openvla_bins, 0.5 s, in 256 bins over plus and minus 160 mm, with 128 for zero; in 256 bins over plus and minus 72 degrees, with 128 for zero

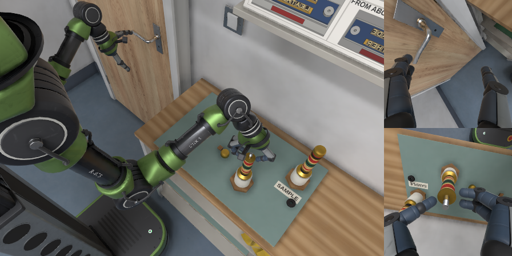R 183 93 850, 7 57 82, -88 -36 32, 38, tips 0 -28 130, 12 27 131, -12 27 131. L -269 -322 1108, 38 -3 92, -2 100 4, 126, tips 0 75 145, 12 -74 147, -12 -74 147. Base. Camera 1775, -2 -56 -83

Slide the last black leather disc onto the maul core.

139 112 130 128 128 129 73 128 130 128 128 126 128 128 126 127 128 128 128 128 128 128 255 128 128 128 128 128 128 128 128 128 128 128 128
